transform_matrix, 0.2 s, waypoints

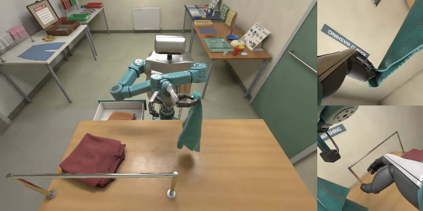R 530 -19 1163, 71 64 -30, 67 -74 0, 45, tips 15 17 124, 21 77 125, 4 77 125. L 612 138 1352, 7 99 10, -100 7 0, 0, tips 16 -40 124, 21 -54 125, 4 -53 124. Base. Camera 1086 24 1793, -69 -8 -72, -10 99 -1
right matrix: 0.224 0.669 0.708 0.530 0.206 -0.743 0.637 -0.019 0.953 0.003 -0.304 1.163; gripper: 0.045; thumb: 0.015 0.017 0.124; index: 0.021 0.077 0.125; middle: 0.004 0.077 0.125
left matrix: 0.004 -0.997 0.072 0.612 0.104 0.072 0.992 0.138 -0.995 0.004 0.104 1.352; gripper: 0.000; thumb: 0.016 -0.040 0.124; index: 0.021 -0.054 0.125; middle: 0.004 -0.053 0.124
base: 0.000 0.000 0.000

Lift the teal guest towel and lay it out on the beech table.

right matrix: 0.212 0.650 0.730 0.526 0.184 -0.760 0.623 -0.008 0.960 0.002 -0.280 1.163; thumb: 0.016 0.017 0.124; index: 0.021 0.076 0.125; middle: 0.004 0.078 0.125
left matrix: 0.004 -0.997 0.072 0.612 0.105 0.072 0.992 0.138 -0.995 0.004 0.105 1.352; thumb: 0.018 -0.058 0.116; index: 0.020 -0.042 0.120; middle: 0.005 -0.049 0.122
